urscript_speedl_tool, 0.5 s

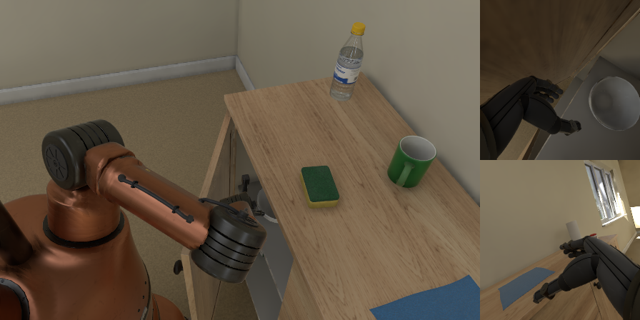R 80 580 118, 84 19 50, 54 -33 -78, 81, tips 13 -10 103, 18 89 104, 3 90 105, -11 90 102. L 60 934 637, 66 63 41, 73 -66 -17, 58, tips 13 -4 104, 17 -74 105, 4 -75 105, -11 -75 102. Camera 1548, 2 74 67, 100 -3 0

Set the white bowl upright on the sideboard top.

speedl(in_tool([0.000, 0.000, 0.000, 0.00, 0.00, 0.00]), a=5) # right
rq_move(0) # right
set_thumb([0.000, 0.000, 0.000]) # right
set_index([0.000, 0.000, 0.000]) # right
set_middle([0.000, 0.000, 0.000]) # right
set_ring([0.000, 0.000, 0.000]) # right
speedl(in_tool([0.131, -0.084, 0.147, -0.05, 0.43, 0.36]), a=5) # left
rq_move(71) # left
set_thumb([0.000, 0.000, 0.000]) # left
set_index([0.000, 0.000, 0.000]) # left
set_middle([0.000, 0.000, 0.000]) # left
set_ring([0.000, 0.000, 0.000]) # left
